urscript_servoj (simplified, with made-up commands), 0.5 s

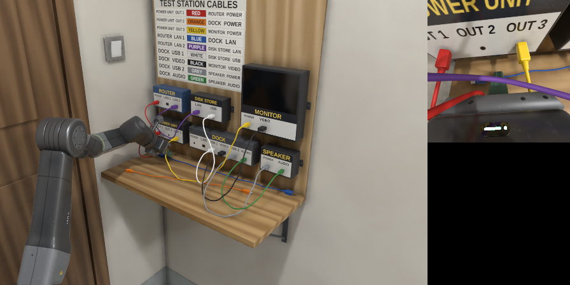R joints -28 37 66 -33 38 47, 747 224 827, 73 1 -68, 1 -100 0, 0. Torso joints 125. Base. Camera -201 -777 1426, 72 58 -37, 63 -78 0
servoj([-0.4959, 0.6460, 1.1577, -0.5846, 0.6679, 0.8250])
rq_move(255)
set_torso([0.125])
set_base([0.000, 0.000, 0.0000])

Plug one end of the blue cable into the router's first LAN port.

servoj([-0.4850, 0.6825, 1.1255, -0.5799, 0.6550, 0.8130])
set_base([0.000, 0.000, 0.0002])
